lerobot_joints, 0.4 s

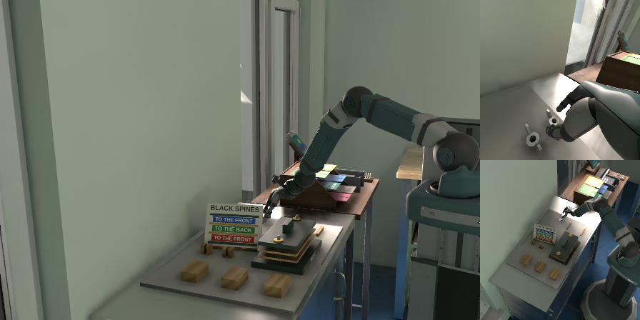R joints 104 65 83 -16 47, -80 -696 40, 35 -42 -84, -76 -64 0, 19, tips 15 23 125, 15 70 126, 6 43 75. Torso joints 792. Base. Camera 1459 318 667, -78 -58 -22, -59 81 -2
{"j1.pos": 104.2, "j2.pos": 64.6, "j3.pos": 83.2, "j4.pos": -15.9, "j5.pos": 46.9, "grip.pos": 20, "thumb_x.pos": 15.4, "thumb_y.pos": 22.9, "thumb_z.pos": 124.6, "index_x.pos": 15.3, "index_y.pos": 70.3, "index_z.pos": 125.6, "middle_x.pos": 6.4, "middle_y.pos": 43.5, "middle_z.pos": 74.6, "t1.pos": 791.7, "forward.pos": 0.0, "left.pos": 0.0, "turn_left.pos": 0.0}

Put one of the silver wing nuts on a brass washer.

{"j1.pos": 104.1, "j2.pos": 67.1, "j3.pos": 81.6, "j4.pos": -16.8, "j5.pos": 47.1, "grip.pos": 20, "thumb_x.pos": 15.3, "thumb_y.pos": 23.2, "thumb_z.pos": 124.6, "index_x.pos": 15.1, "index_y.pos": 70.4, "index_z.pos": 125.6, "middle_x.pos": 6.4, "middle_y.pos": 42.8, "middle_z.pos": 74.2, "t1.pos": 791.7, "forward.pos": 0.1, "left.pos": 0.0, "turn_left.pos": 0.0}
